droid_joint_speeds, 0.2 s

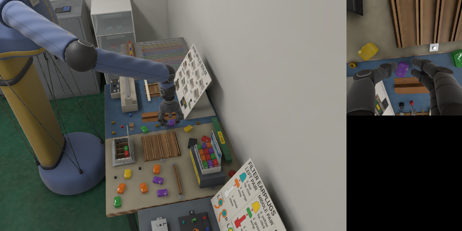R joints 79 40 -113 75 -54 4 -53, 836 -345 41, 1 13 -99, -100 0 -1, 36, tips 0 -30 177, 15 28 179, -15 29 178. Torso joints 919. Base. Camera 889 -1562 1188, -2 74 -67, 100 0 -3

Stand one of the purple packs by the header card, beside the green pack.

[-0.07, -0.04, 0.00, -0.08, 0.05, 0.00, -0.03, 0.76, 0.000, 0.000, 0.000, 0.000, 0.000, 0.000, 0.000, 0.000, 0.000, 0.000, 0.000, 0.000, 0.00]
